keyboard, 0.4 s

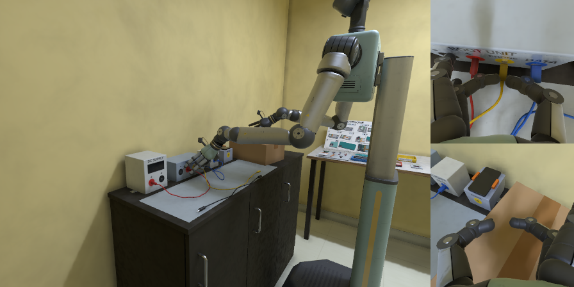R 229 230 1492, -81 56 19, 15 -12 98, 21, tips 0 -20 129, 23 102 129, 0 18 131, -23 103 129. L -84 360 1153, -57 79 22, 53 15 84, 7, tips 0 14 128, 23 -78 145, 0 -11 132, -23 -78 145. Base. Camera 1270, 0 20 98, 100 -1 0

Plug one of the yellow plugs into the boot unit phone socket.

L> d4 f1 s5 i4 e1 l2 z14 thumb 0 6 1 index 0 -17 -10 middle 0 -7 -1 ring 0 -16 -10
